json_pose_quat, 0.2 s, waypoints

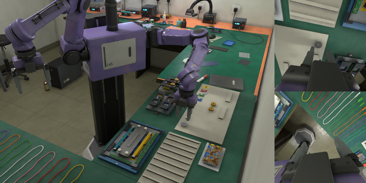R 366 -459 1090, 0 0 -100, 0 -100 0, 94. L 550 128 855, -1 0 -100, -83 -55 1, 41. Base. Camera 1260 -489 1563, -75 40 -53, 47 88 -1
{"right": {"position": [0.366, -0.459, 1.090], "rotation": [0.000, 1.000, 0.000, 0.000], "gripper": 0.094}, "left": {"position": [0.550, 0.128, 0.855], "rotation": [0.002, 0.882, -0.472, -0.004], "gripper": 0.041}, "base": [0.000, 0.000, 0.000]}

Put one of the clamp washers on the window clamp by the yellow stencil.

{"right": {"position": [0.365, -0.459, 1.090]}, "left": {"position": [0.561, 0.127, 0.850], "rotation": [0.000, 0.882, -0.472, 0.001]}}
